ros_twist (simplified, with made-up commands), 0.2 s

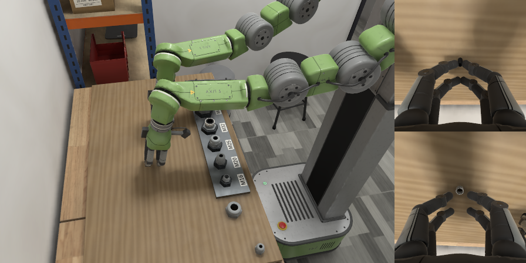R 674 -19 46, 15 3 -99, -15 99 0, 26, tips 18 -21 147, 18 21 146, -18 21 147, -18 -21 147. L 718 151 52, 23 -1 -97, 4 100 0, 5, tips 19 10 146, 18 -11 146, -18 -5 144, -18 7 144. Base. Camera 709 789 832, -14 -68 -72, -98 19 1

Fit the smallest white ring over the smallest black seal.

right_twist: {linear: {x: 0.000, y: 0.000, z: 0.000}, angular: {x: 0.00, y: 0.00, z: 0.00}}
right_gripper: {position: 0.026}
right_thumb: {thumb_x: 0.000, thumb_y: 0.000, thumb_z: 0.000}
right_index: {index_x: 0.000, index_y: 0.000, index_z: 0.000}
right_middle: {middle_x: 0.000, middle_y: 0.000, middle_z: 0.000}
right_ring: {ring_x: 0.000, ring_y: 0.000, ring_z: 0.000}
left_twist: {linear: {x: -0.054, y: 0.029, z: 0.100}, angular: {x: 0.00, y: 0.00, z: 0.18}}
left_gripper: {position: 0.000}
left_thumb: {thumb_x: 0.000, thumb_y: 0.000, thumb_z: 0.000}
left_index: {index_x: 0.000, index_y: 0.000, index_z: 0.000}
left_middle: {middle_x: 0.000, middle_y: 0.000, middle_z: 0.000}
left_ring: {ring_x: 0.000, ring_y: 0.000, ring_z: 0.000}
cmd_vel: {linear: {x: 0.000, y: 0.000}, angular: {z: 0.00}}
